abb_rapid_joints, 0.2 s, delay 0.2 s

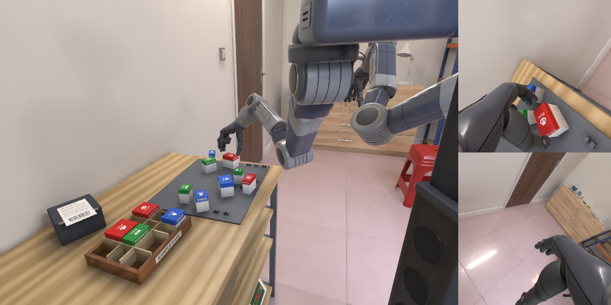R joints -55 64 46 97 -49 -97 -15, 533 -64 1058, 0 0 -100, 100 0 0, 96, tips 15 -12 123, 21 106 124, 4 106 125, -13 107 122, -28 104 102. L joints 2 42 16 64 -43 -81 29, 579 415 860, -20 16 -97, -60 -80 0, 68, tips 15 -5 124, 24 -88 125, 6 -88 125, -10 -40 66, -22 -39 60. Torso joints 582. Base. Camera -450 377 1259, 93 4 -37, 2 -100 -5
T_ROB_R: MoveAbsJ [-54.6,64.0,46.2,97.3,-48.9,-96.9,-15.4], vmax, fine, tool0;
T_ROB_R: g_MoveTo 96.0;
T_ROB_R: Set_thumb [14.9,-12.0,123.1];
T_ROB_R: Set_index [21.1,105.6,124.2];
T_ROB_R: Set_middle [3.9,106.3,125.3];
T_ROB_R: Set_ring [-12.6,106.7,121.6];
T_ROB_R: Set_little [-28.2,104.4,102.2];
T_ROB_L: MoveAbsJ [2.0,42.5,16.5,64.3,-43.1,-81.0,29.0], vmax, fine, tool0;
T_ROB_L: g_MoveTo 67.8;
T_ROB_L: Set_thumb [15.2,-5.3,124.5];
T_ROB_L: Set_index [23.9,-88.2,125.1];
T_ROB_L: Set_middle [6.4,-88.0,125.2];
T_ROB_L: Set_ring [-9.8,-40.1,66.0];
T_ROB_L: Set_little [-21.5,-38.7,59.9];
Set_torso [581.5];
Set_base [0.0,0.0,0.0];

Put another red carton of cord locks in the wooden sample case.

T_ROB_L: MoveAbsJ [2.2,40.7,16.5,62.4,-43.1,-78.1,31.2], vmax, fine, tool0;
T_ROB_L: g_MoveTo 55.9;
T_ROB_L: Set_thumb [15.2,-11.0,124.5];
T_ROB_L: Set_index [23.9,-79.7,125.1];
T_ROB_L: Set_middle [6.3,-81.0,125.2];
T_ROB_L: Set_ring [-9.8,-40.0,66.0];
T_ROB_L: Set_little [-21.3,-38.7,59.9];
Set_base [0.0,-0.2,0.0];
